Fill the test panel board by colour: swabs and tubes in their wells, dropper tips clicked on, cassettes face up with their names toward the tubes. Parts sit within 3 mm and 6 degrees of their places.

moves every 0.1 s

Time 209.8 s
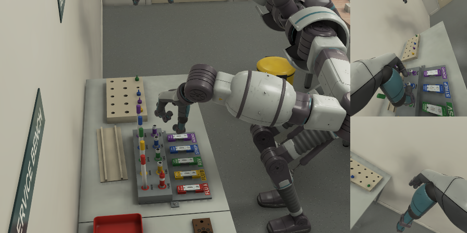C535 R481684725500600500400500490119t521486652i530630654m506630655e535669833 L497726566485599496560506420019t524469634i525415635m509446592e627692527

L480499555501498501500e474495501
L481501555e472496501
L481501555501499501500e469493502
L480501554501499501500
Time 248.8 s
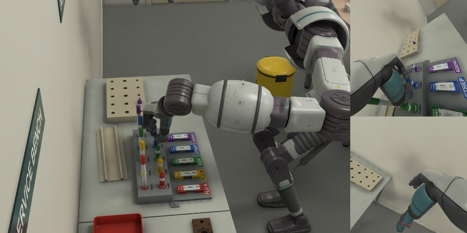C535 R481684725500600500400500490119t521486652i530630654m506630655e535668833 L485737564485599496556505417001t524459633i527430635m509444579e615691528

hold
hold
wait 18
Lt504474485i505523484
Lt501487494i502512494
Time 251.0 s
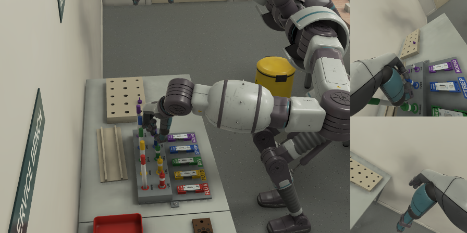C535 R481684725500600500400500490119t521486652i530630654m506630655e535668833 L485737564485599496556505417001t524459633i527430635m509444579e615691528

Lt500501500i500501500
Li500499500
L500501500t501501500
Lt501500500i500499500
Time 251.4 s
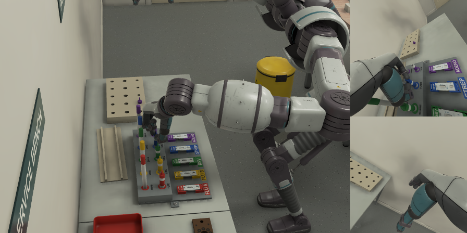C535 R481684725500600500400500490119t521486652i530630654m506630655e535668833 L485737564485599496556505417004t523461633i527429636m509444579e615691528

Lt501501500i500499500
Lt501505500i500494500m500500501
Lt501509501i499488499m500501507
Lt500510501i498487499m500502509
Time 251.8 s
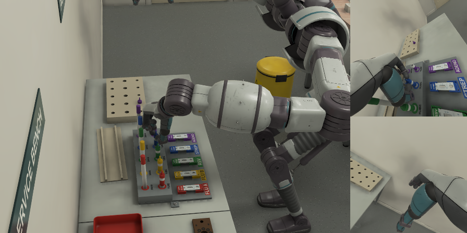C535 R481684725500600500400500490119t521486652i530630654m506630655e535668833 L485738564485599496556505417012t524466633i527422635m509445581e615691528

Lt500505500i499492500m500501509
Lt500500499m500500507
Lt500498499
Lt500498500i500501500
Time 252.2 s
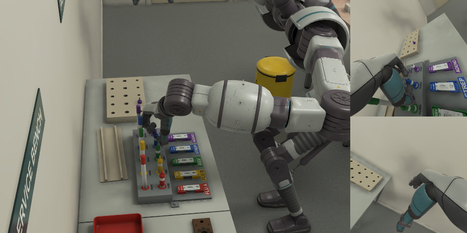C535 R481684725500600500400500490119t521486652i530630654m506630655e535668833 L485738564485599496556505417020t524470633i526414635m509446591e615691528

L500499500
Lm500500501
L500499500
L500492500
